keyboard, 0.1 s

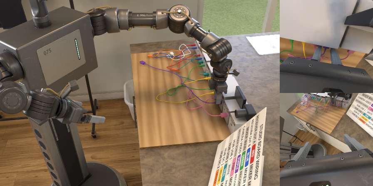R -209 670 764, 51 66 55, 73 0 -68, 110. L 323 949 1137, 2 100 0, 7 0 -100, 28. Base. Camera 1028, -4 62 79, 100 6 0

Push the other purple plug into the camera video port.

L> a12 r8 s1 z8
